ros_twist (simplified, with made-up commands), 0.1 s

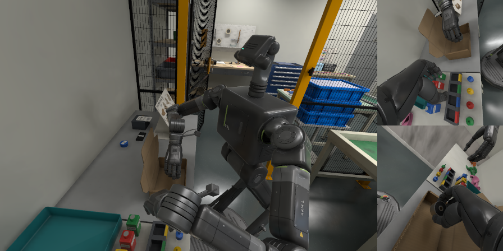R 314 -37 932, 0 0 -100, 38 93 0, 38, tips 15 21 124, 21 74 126, 4 75 125, -12 69 122, -28 70 109. L 428 220 1023, 0 0 -100, -17 98 0, 50, tips 15 -14 124, 21 -79 125, 4 -79 125, -13 -80 122, -28 -82 109. Base. Camera 497 521 1523, -33 -80 -49, -94 35 5

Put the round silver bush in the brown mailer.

right_twist: {linear: {x: -0.021, y: 0.005, z: -0.161}, angular: {x: 0.00, y: 0.00, z: 0.00}}
right_gripper: {position: 0.023}
right_thumb: {thumb_x: 0.000, thumb_y: 0.000, thumb_z: 0.000}
right_index: {index_x: 0.000, index_y: 0.000, index_z: 0.000}
right_middle: {middle_x: 0.000, middle_y: 0.000, middle_z: 0.000}
right_ring: {ring_x: 0.000, ring_y: 0.000, ring_z: 0.000}
right_little: {little_x: 0.000, little_y: 0.000, little_z: 0.000}
left_twist: {linear: {x: 0.000, y: 0.000, z: 0.000}, angular: {x: 0.00, y: 0.00, z: 0.00}}
left_gripper: {position: 0.050}
left_thumb: {thumb_x: 0.000, thumb_y: 0.000, thumb_z: 0.000}
left_index: {index_x: 0.000, index_y: 0.000, index_z: 0.000}
left_middle: {middle_x: 0.000, middle_y: 0.000, middle_z: 0.000}
left_ring: {ring_x: 0.000, ring_y: 0.000, ring_z: 0.000}
left_little: {little_x: 0.000, little_y: 0.000, little_z: 0.000}
cmd_vel: {linear: {x: 0.000, y: 0.000}, angular: {z: 0.00}}
